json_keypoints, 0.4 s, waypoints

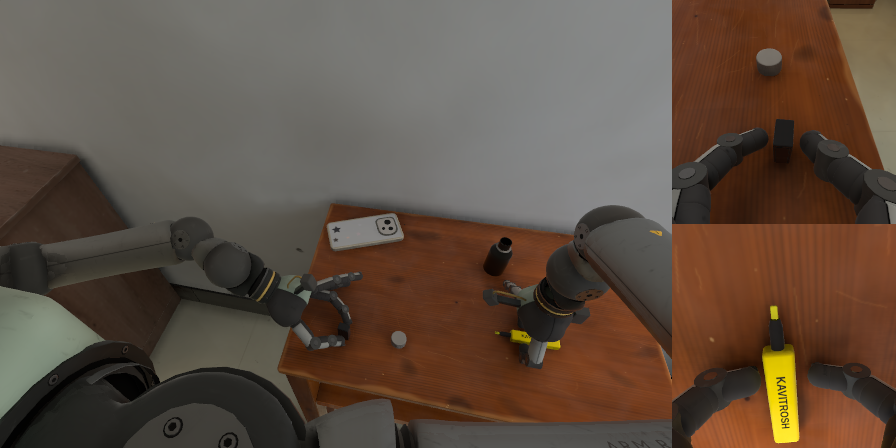R 422 -550 736, 4 0 -100, 100 0 4, 30, tips 0 -25 129, 23 103 129, 0 24 131, -23 100 132. L 360 -224 764, -7 -82 -57, -99 10 -3, 23, tips 0 21 145, 23 -102 129, 0 -19 146, -23 -102 129. Camera 77 -314 1408, 62 18 -76, 22 -97 -5
{"right": {"points": [417.9, -549.4, 856.1, 397.0, -549.6, 735.2, 447.4, -549.5, 737.0], "thumb": [0.0, -24.7, 128.8], "index": [23.0, 102.8, 128.9], "middle": [0.0, 23.5, 130.8], "ring": [-23.0, 99.5, 132.0]}, "left": {"points": [367.8, -124.9, 832.1, 338.7, -221.5, 763.6, 381.3, -225.6, 764.7], "thumb": [0.0, 21.2, 144.8], "index": [23.0, -102.3, 129.1], "middle": [0.0, -19.4, 146.4], "ring": [-23.0, -102.3, 129.1]}}

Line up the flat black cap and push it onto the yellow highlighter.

{"right": {"points": [418.0, -549.5, 855.8, 403.4, -549.7, 735.2, 441.4, -549.6, 736.6], "thumb": [0.0, -19.7, 128.8], "index": [23.0, 102.7, 129.0], "middle": [0.0, 15.6, 130.8], "ring": [-23.0, 102.5, 128.9]}, "left": {"points": [367.8, -124.9, 832.0, 345.7, -222.1, 763.6, 374.4, -224.9, 764.4], "thumb": [0.0, 13.6, 144.8], "index": [23.0, -102.2, 129.6], "middle": [0.0, -11.6, 146.5], "ring": [-23.0, -102.2, 129.6]}}
